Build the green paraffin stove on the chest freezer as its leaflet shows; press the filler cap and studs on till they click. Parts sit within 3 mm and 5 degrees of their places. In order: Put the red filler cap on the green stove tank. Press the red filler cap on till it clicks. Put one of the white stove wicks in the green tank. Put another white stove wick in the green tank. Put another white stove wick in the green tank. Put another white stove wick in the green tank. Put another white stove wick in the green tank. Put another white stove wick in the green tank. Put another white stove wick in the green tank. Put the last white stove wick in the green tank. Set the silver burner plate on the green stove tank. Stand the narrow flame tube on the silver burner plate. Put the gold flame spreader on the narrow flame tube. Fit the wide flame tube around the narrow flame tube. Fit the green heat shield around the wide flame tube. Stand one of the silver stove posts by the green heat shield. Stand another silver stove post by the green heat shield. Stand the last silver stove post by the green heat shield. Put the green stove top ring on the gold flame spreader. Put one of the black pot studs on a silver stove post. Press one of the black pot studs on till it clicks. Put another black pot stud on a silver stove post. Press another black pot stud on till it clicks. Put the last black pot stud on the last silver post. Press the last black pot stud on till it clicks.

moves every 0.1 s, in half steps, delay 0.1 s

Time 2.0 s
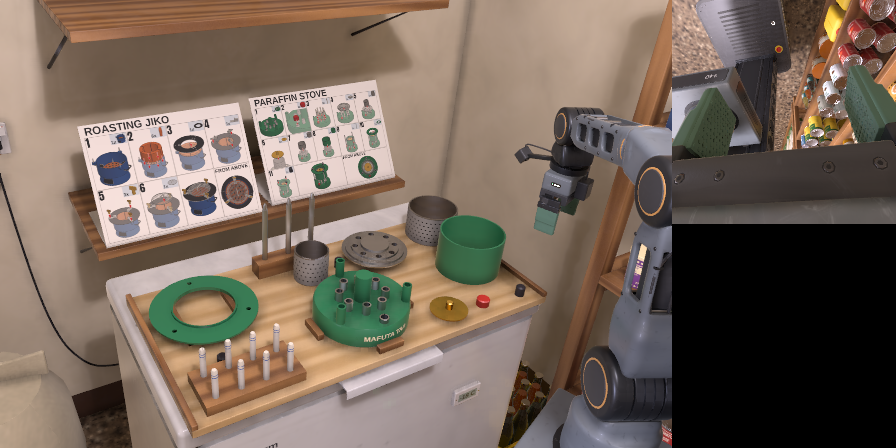C531 R617661527500600500563500578094e623599443

hold
R500494500
R500480500e500482500
R500464500e500464500
R500452500e500456500
R500450500e500458500
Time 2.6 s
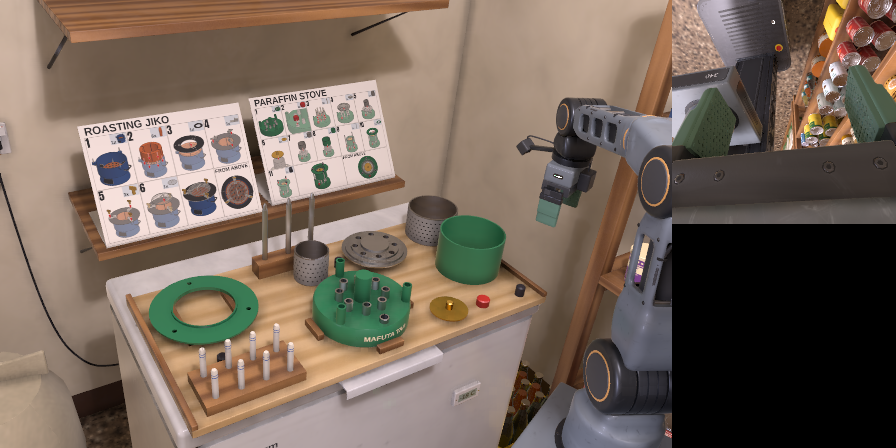C531 R617655527500600500563500578094e623596443

R500454500e500458500
R500466500e500458500
R500480500e500466503
hold
hold
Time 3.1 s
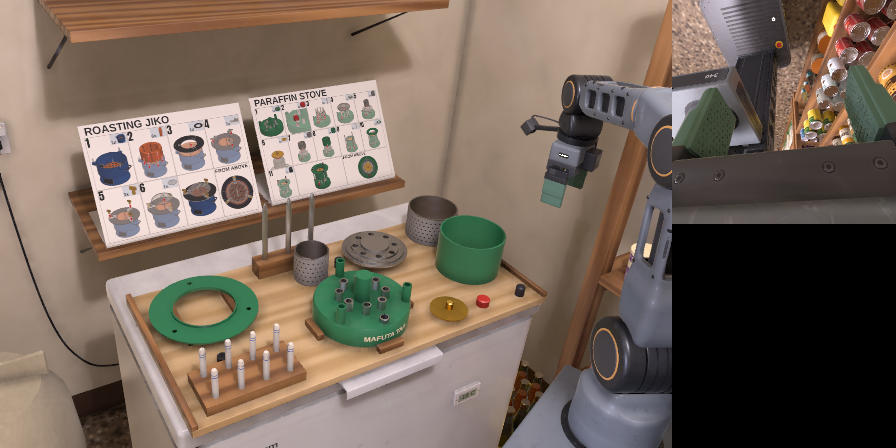C531 R617646527500600500563500578094e623584443

hold
hold
hold
B504500496
B514500484
B529499467
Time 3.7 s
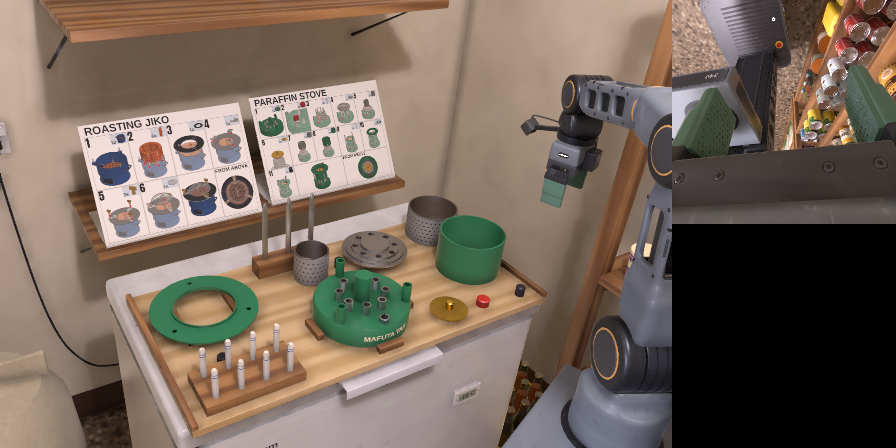C531 R617645527500600500564500577094e621584445

B542498452
R499502504 B552497442
B557497437
B557497438
B553497443
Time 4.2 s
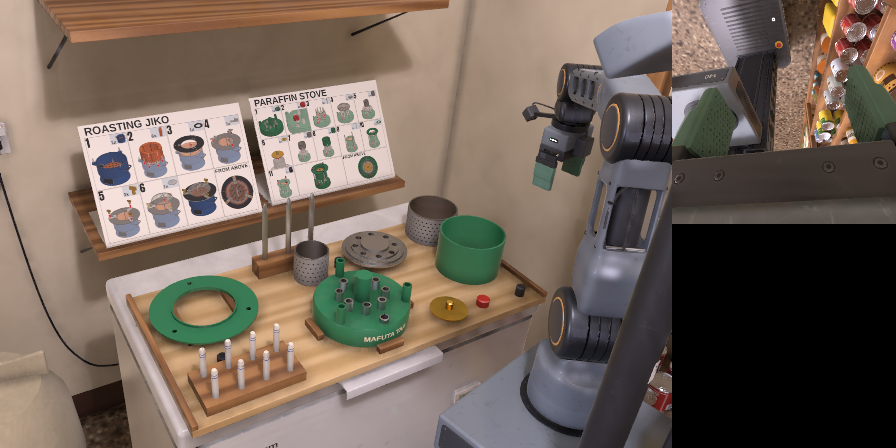C531 R619646545500600500576500565094e610584462

B544498453
B532499467
B517499483
R501498496
R500498497
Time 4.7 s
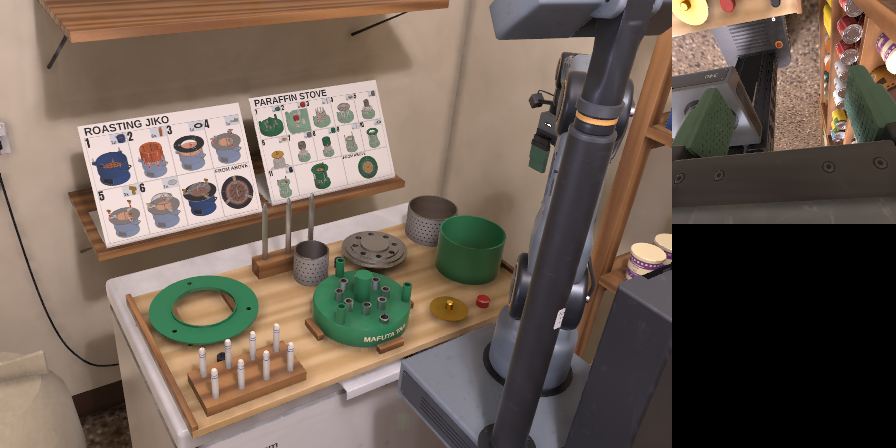C531 R623646561500600500585500552094e601584480

hold
R499500501
hold
hold
hold
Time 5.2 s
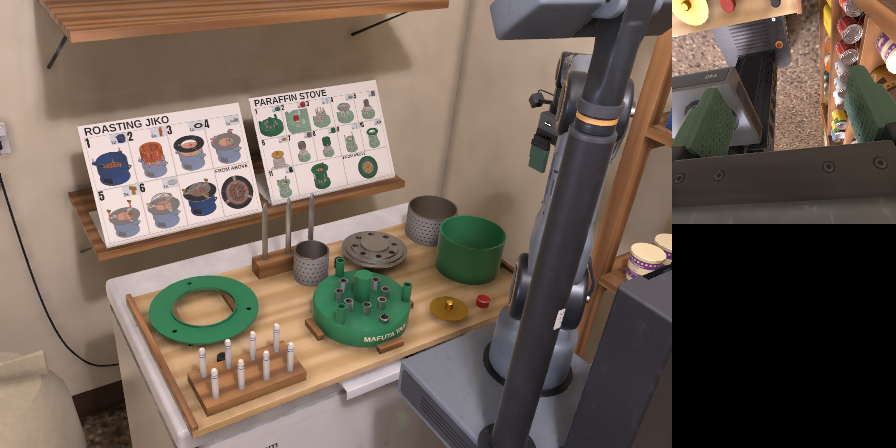C531 R623645560500600500585500552094e601584479

R500502500500500500460 B500500500
R494516497500500500460
R486534492500500500460
R477562487
R470582483500500500460
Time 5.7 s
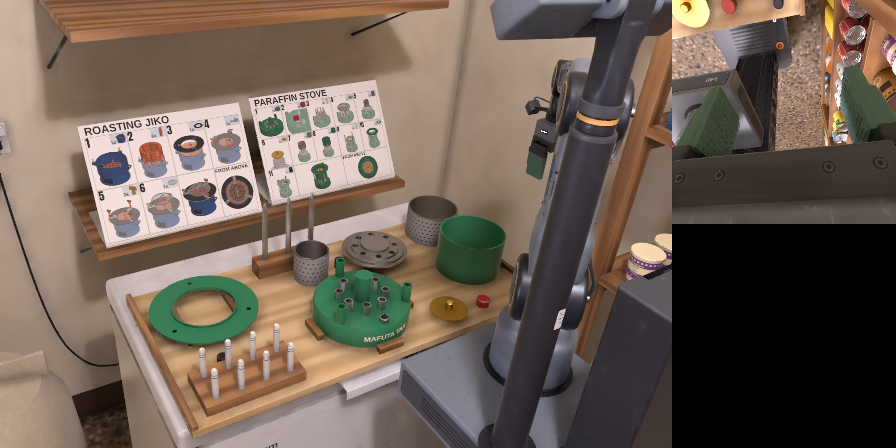C531 R620653558500600500585500552078e600584479

R464596480500500500468
R462600479
R464600477
R464600477
R462602479
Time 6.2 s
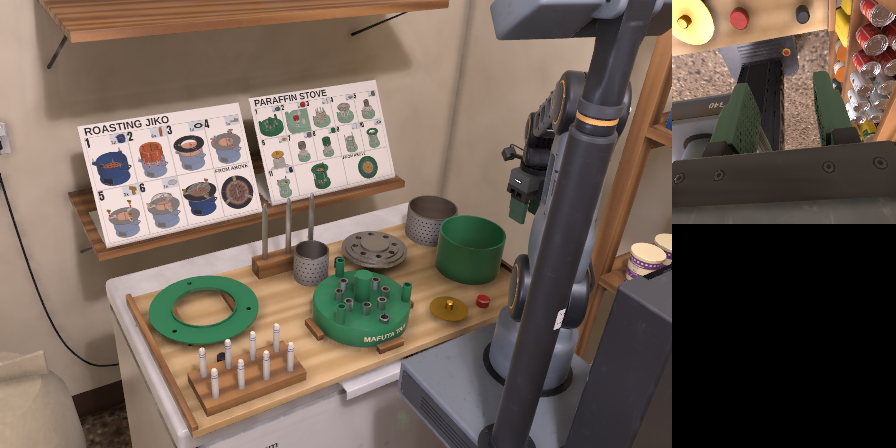C531 R611678553500600500585500552046e600585481

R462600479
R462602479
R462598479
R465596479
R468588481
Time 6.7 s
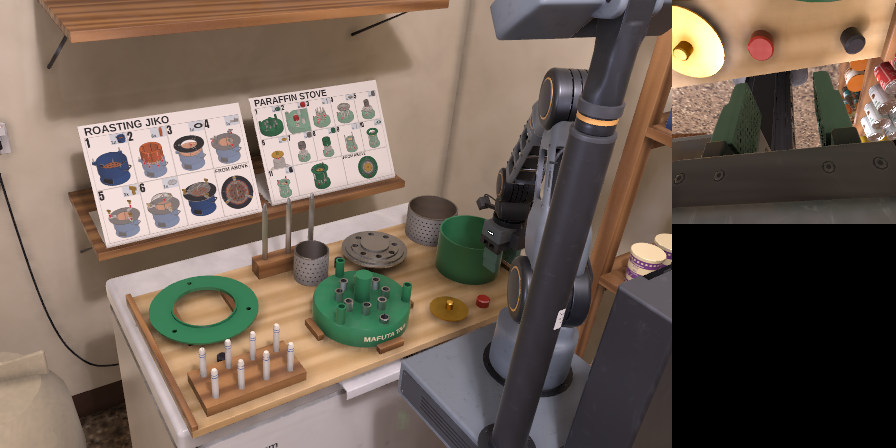C531 R600708547500600500585500552046e599589499

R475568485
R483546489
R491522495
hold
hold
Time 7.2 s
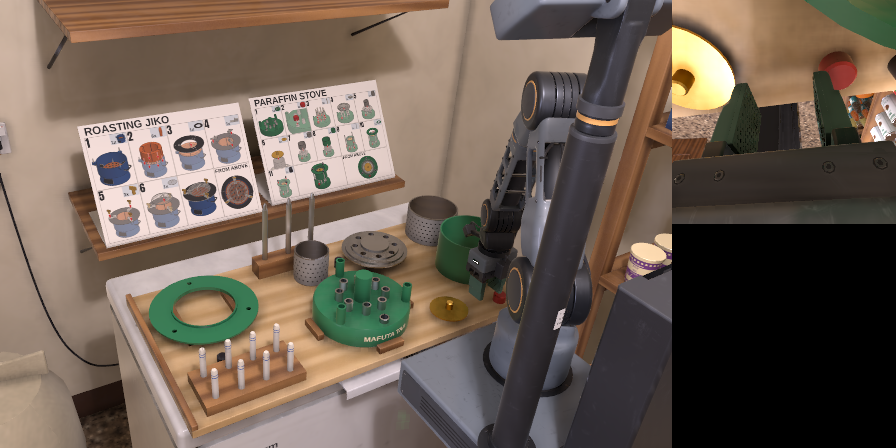C531 R596719545500600500585500553046e597593508

hold
hold
R503500503500496500500
R507500504500490500500
R513500507500482500500
R516500509500474500500
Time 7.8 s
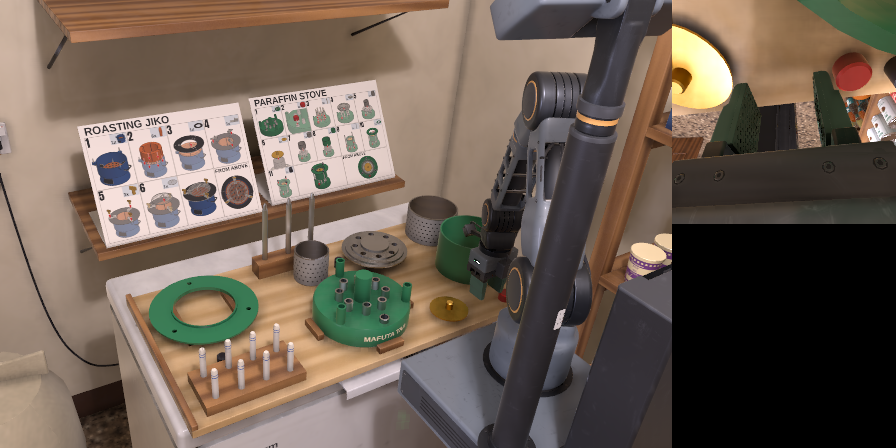C531 R597719546500600500582500557046e598594508

R519500512500470500500
R522500512500468500500
R522502512500466500500
R522502512500466500500
R520500513500466500500
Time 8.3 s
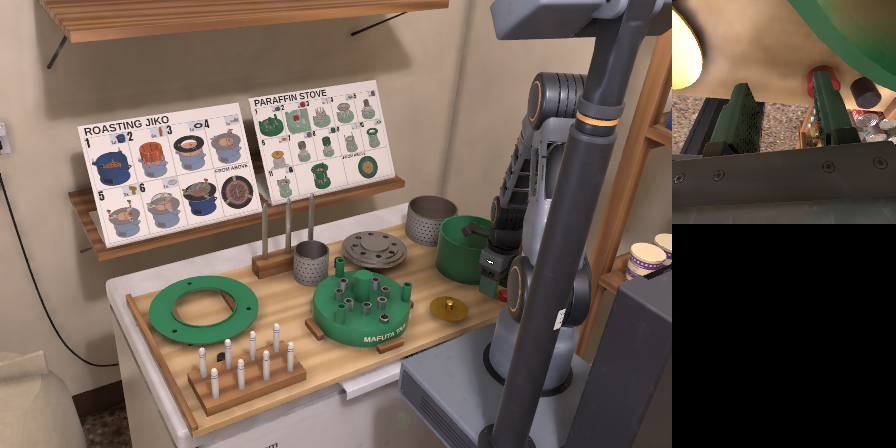C531 R602719549500600500562500579046e601595510

R520500511500466500500
R520500511500468500500
R517500511500472500500
R513500509500480500500
R509500505500486500500
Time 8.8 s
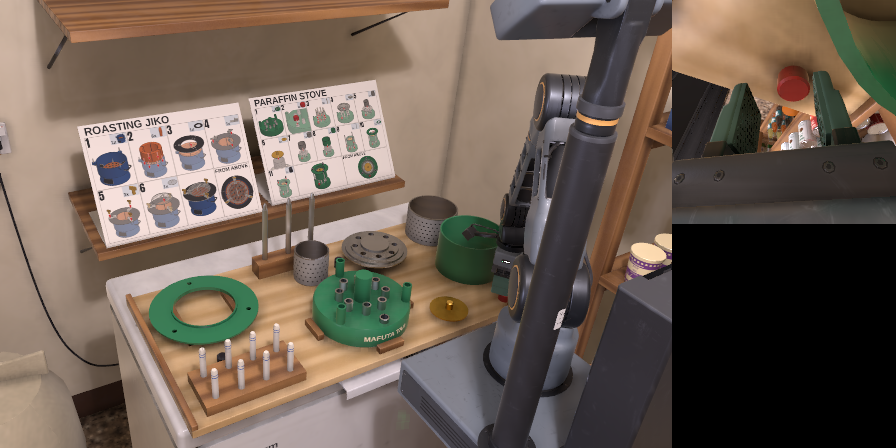C531 R608719552500600500537500593046e603596511

hold
hold
R500500500
hold
R500502500
R501514501501498499500
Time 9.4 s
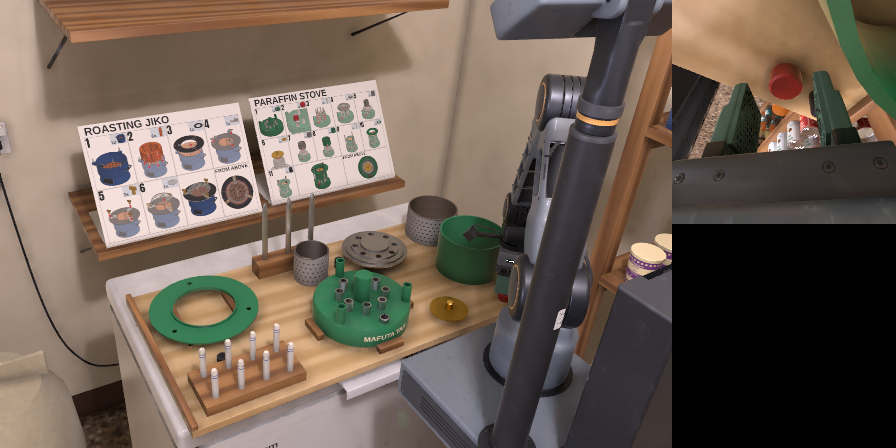C531 R608720552500600500533500594046e603596512

R501528501
R500534500
R500530500
R501518499
hold
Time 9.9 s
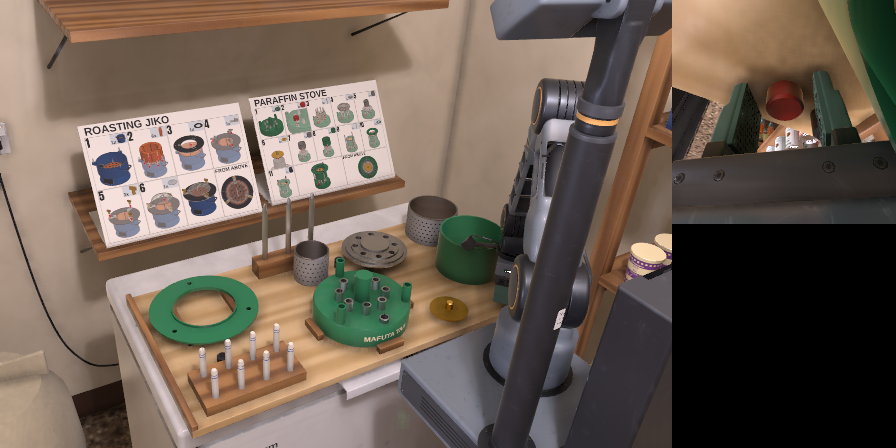C531 R609727552500600500532500595046e604600518

R500500500
R500500500500500500460
R500500500500500500460
R500500500500500500460
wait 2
R500500500500500500461
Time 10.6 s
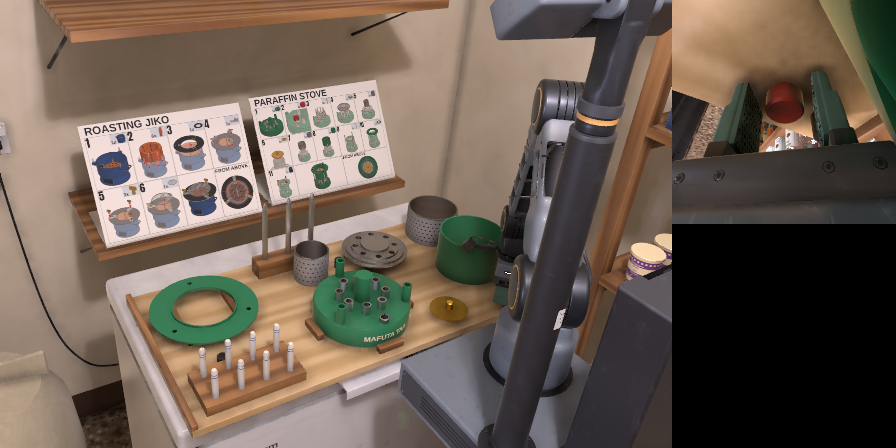C531 R609727552500600500532500595039e604600518

hold
hold
R500496500
R500482500
R499464499
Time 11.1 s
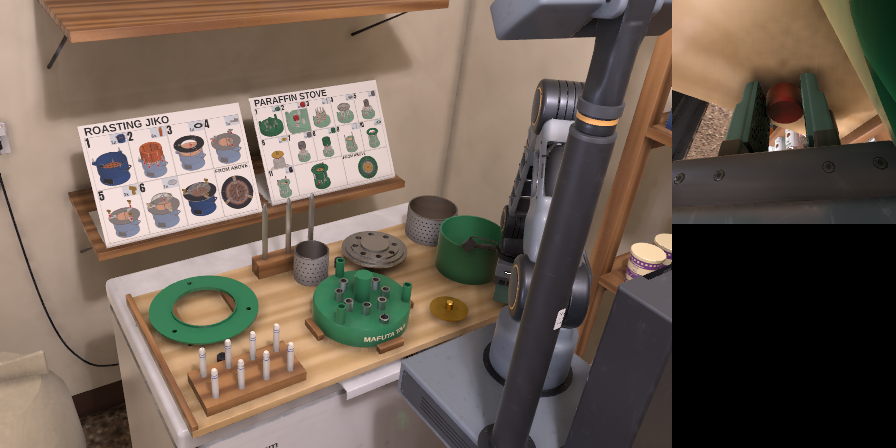C531 R609726552500600500532500595029e604599516

R496438499
R487422493500504500500
R457436476500512500500
R425462458500520500500
R409478448499524501500
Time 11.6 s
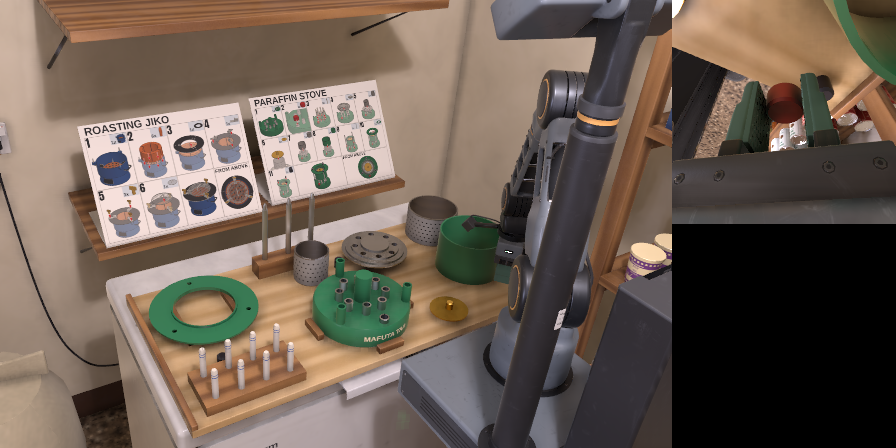C531 R602710549501600501538499593029e599590500

R405482447499526501500
R405482447499526501500
R405482447499526501500
R407482447499526501500
R407484447499526501500
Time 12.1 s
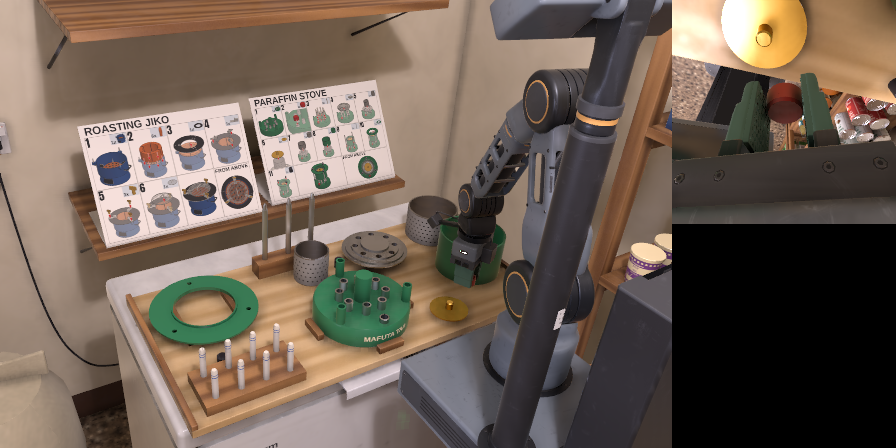C531 R577705535501600501559499581029e592586487

R405488447499526501500
R405490447499528501500
R405494447499528501500
R405500447499526501500
R408506450499524501500
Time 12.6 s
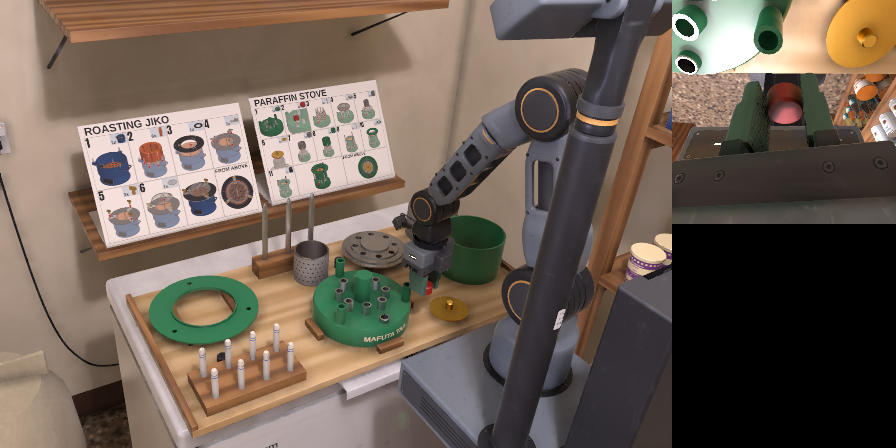C531 R552702520501600500577499564029e586586482

R416510452499524501500
R446522469499516501500
R477530487
R493522496
R497508500
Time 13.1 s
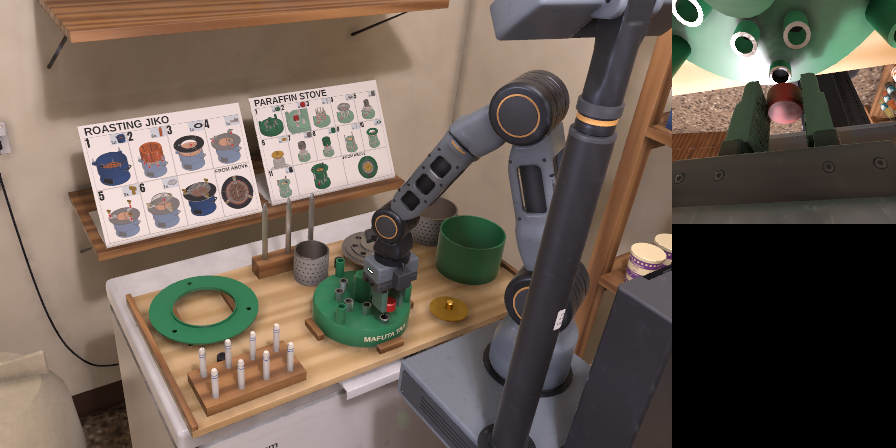C531 R537707512501600500585500553029e577588485

hold
R500500500
R500502500
R499506501501502501500
R497512503
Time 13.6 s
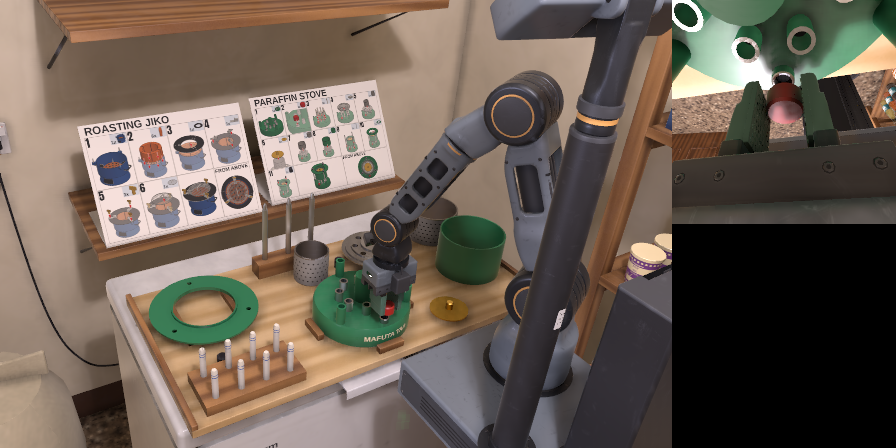C531 R536708512500600500585500552029e576588485

R499516501
R497516503
R499514501
R500516500
R500518500
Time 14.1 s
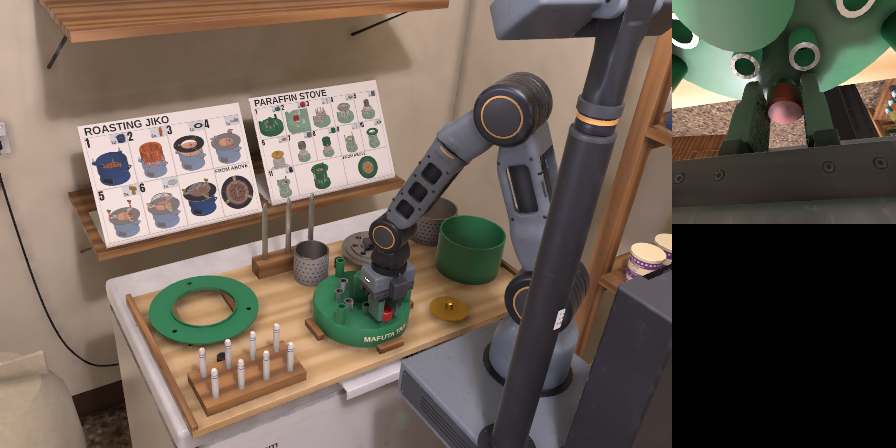C531 R536712513500600500586500552029e573590488

R500518500
R500512500
R500504500500500503500
hold
R500504500500500500500
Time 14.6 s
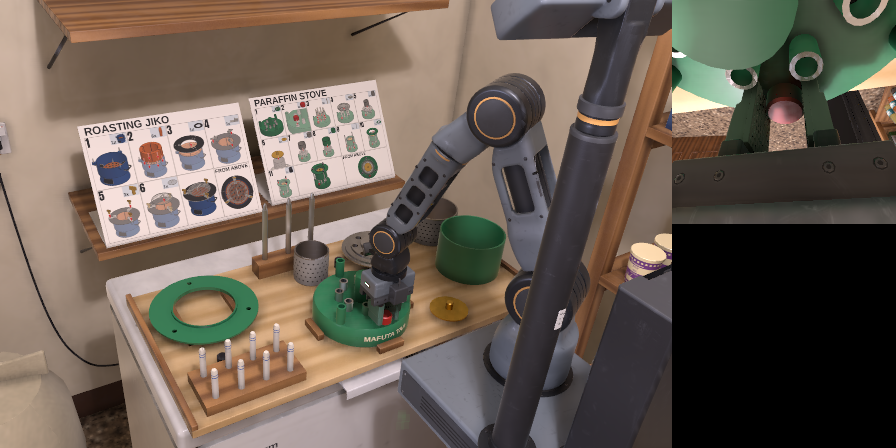C531 R536714513499600500586501552029e571591489

hold
hold
R500502500
R500502500500500500510
R500502500500500500506
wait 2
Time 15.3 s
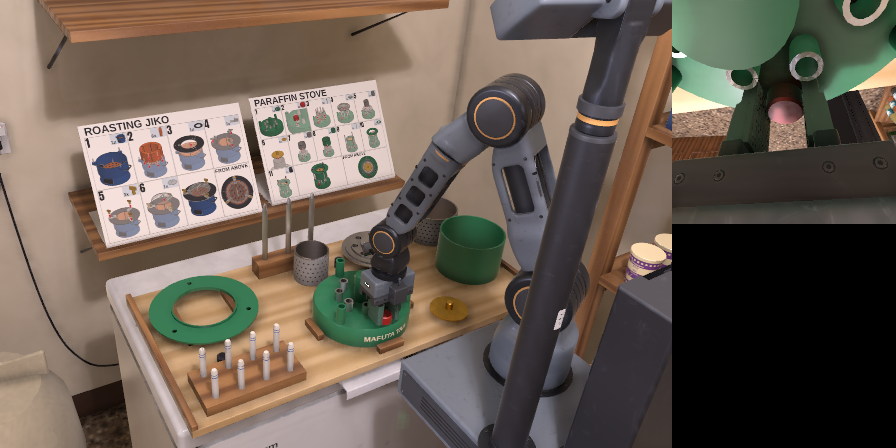C531 R536714513499600500586500552033e571591489

R500498500
R500488500
R500478500
R501478499
R504480496
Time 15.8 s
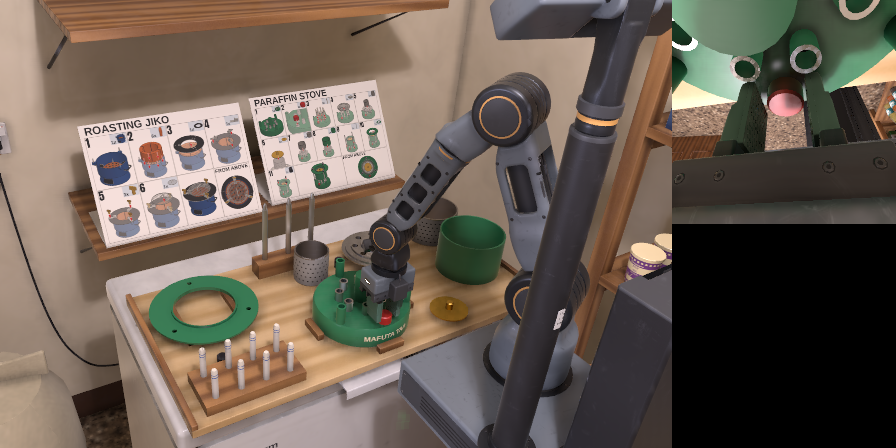C531 R536711512499600500586501552035e574590487

R504486496
R501490496
R500494497
R501498499
hold
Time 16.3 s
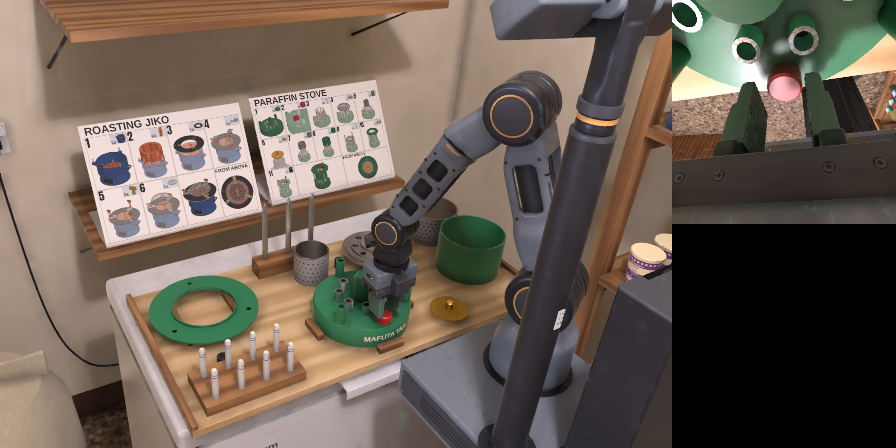C531 R537708512499600500586500552035e576588485

R500500500500500500477
R499500501
hold
hold
hold
hold
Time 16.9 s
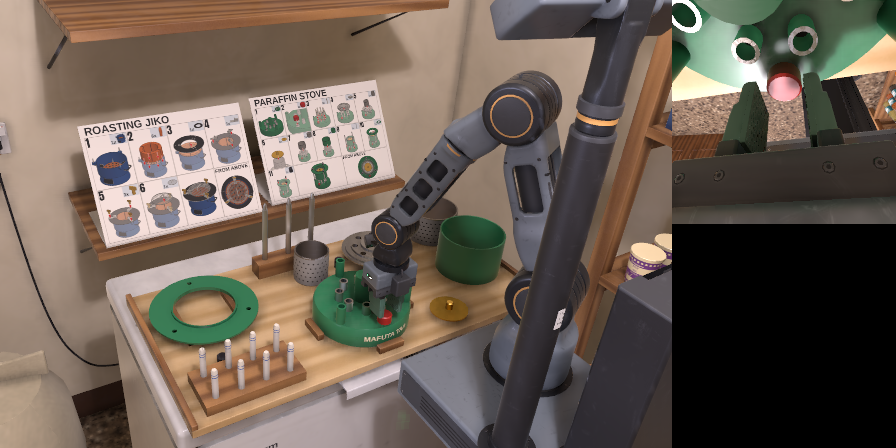C531 R537708512499600500586500552023e576588485

hold
hold
hold
R500508500
R500516500
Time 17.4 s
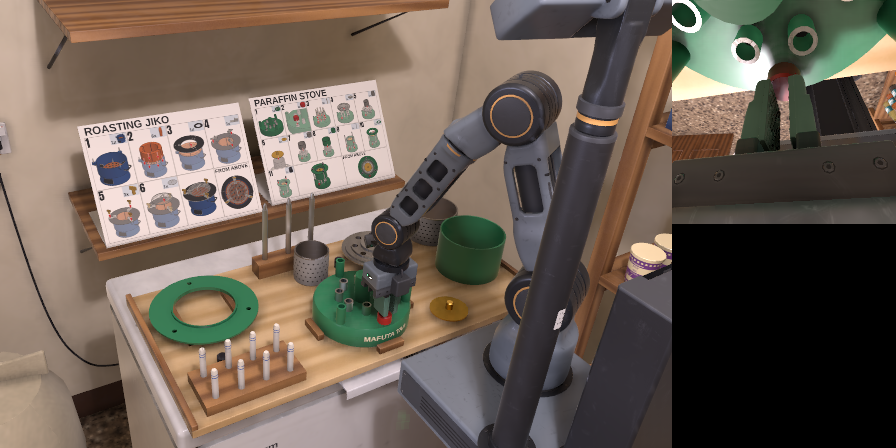C531 R537709512499600500586500552012e576589486

R500520500
R500522500
R500526500
R500532500
R500534500
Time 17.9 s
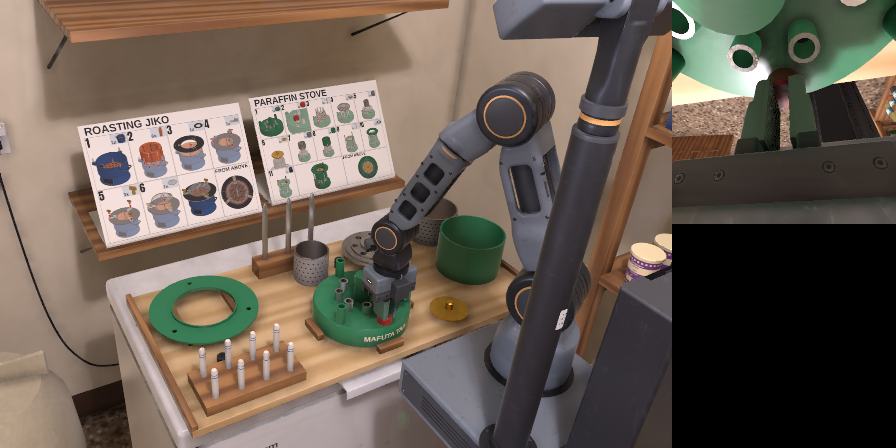C531 R537711512499600501586500552012e574589487

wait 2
R500518500
R499500499499500499516
R485476489
R467456477
R442464460501500501500
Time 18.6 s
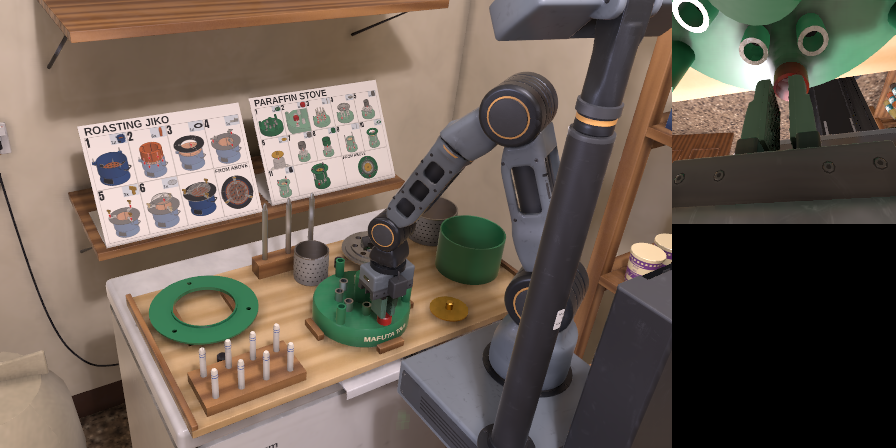C531 R533706509500600500586500552012e576588484

R422484446
R411494440
R411494437
R411494437
R410496438
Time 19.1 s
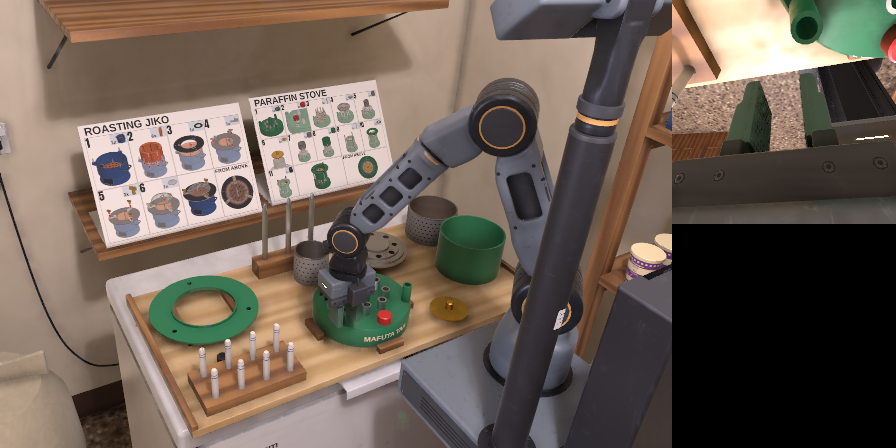C531 R510703493500600501586500552028e566591479

R414496440
R421496444
R439498457
R459498473
R481498488
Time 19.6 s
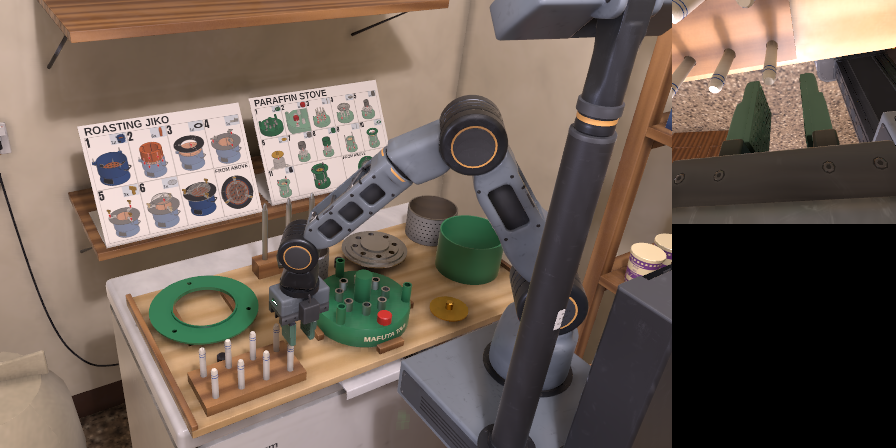C531 R492702480500600501586500552028e556597474

R494500497
hold
hold
R499512504
R496526507
R495540506499500499500
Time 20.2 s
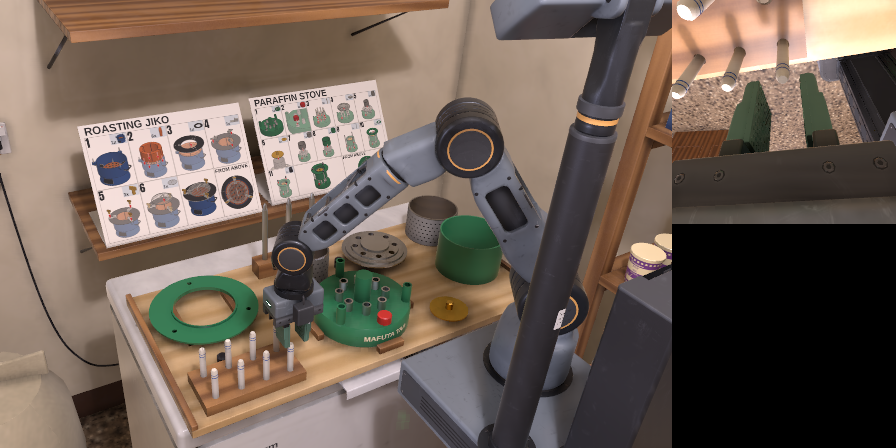C531 R491704481500600500586500552028e553598475

R497548503
R499544501
R501532501
R501516501
hold
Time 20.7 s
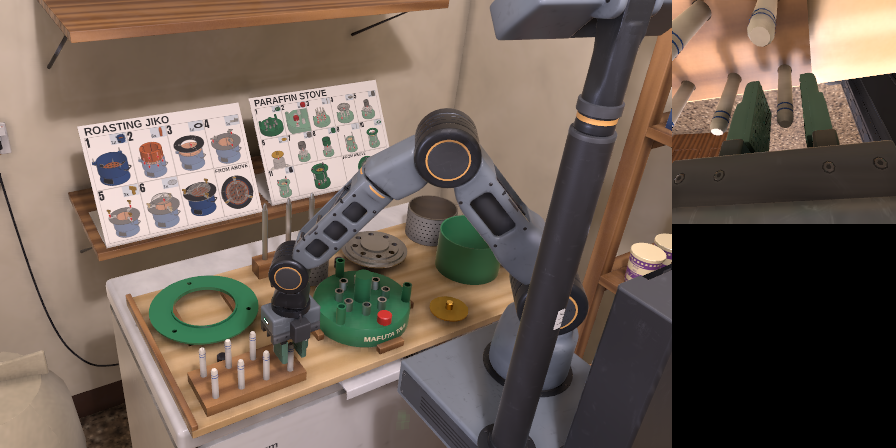C531 R490714481500600500586500552028e548602476

R500500500
R500500500500500500481
hold
hold
hold
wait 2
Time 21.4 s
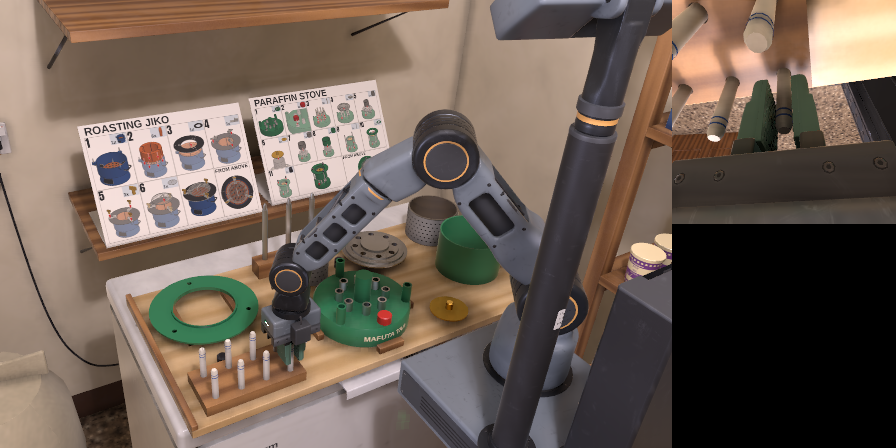C531 R491714481500600500586500552012e548603476

R500498500
R500484500500500500496
R500466500
R504448504
R509436511
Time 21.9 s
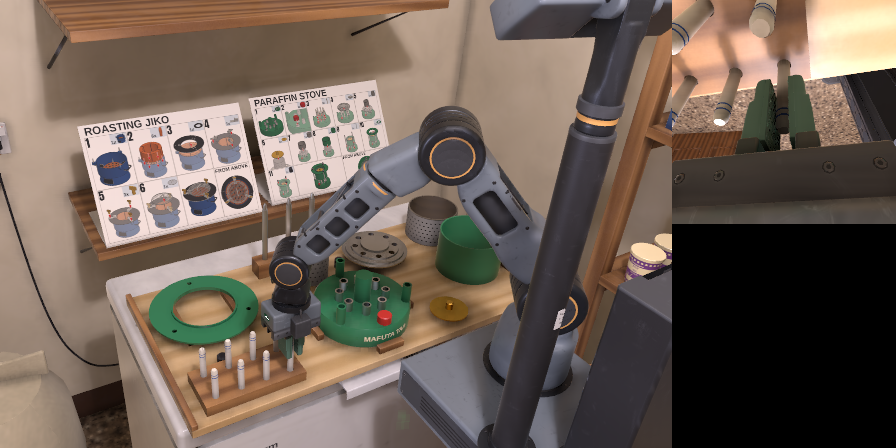C531 R491708482500600500586500552011e552599475

R525438537
R545446563
R555452576500500500500
R555456576
R555460579
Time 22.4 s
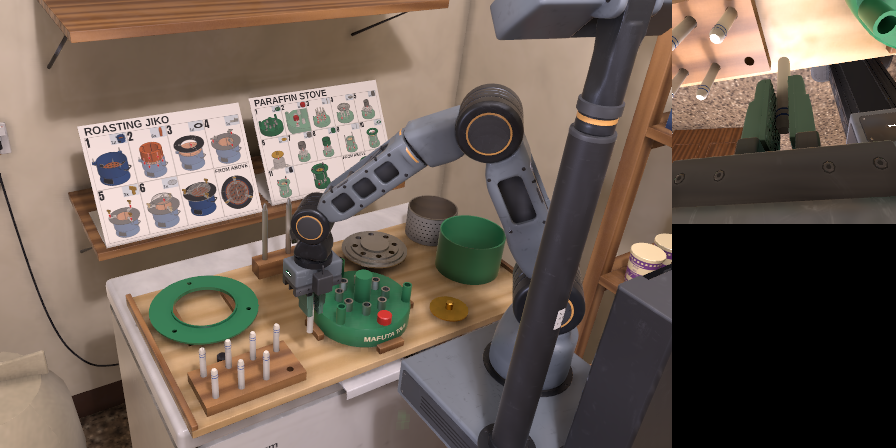C531 R502693497500600499586501552011e566591479

R557462580
R560468583
R560474583
R558480584
R558486584
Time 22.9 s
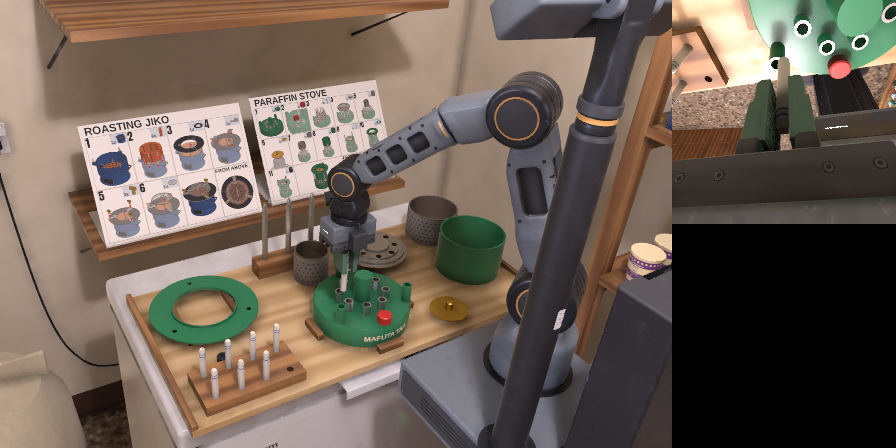C531 R518685519500600499586501552011e578588483

R561494587
R558502584
R549524570
R537544554
R521548530
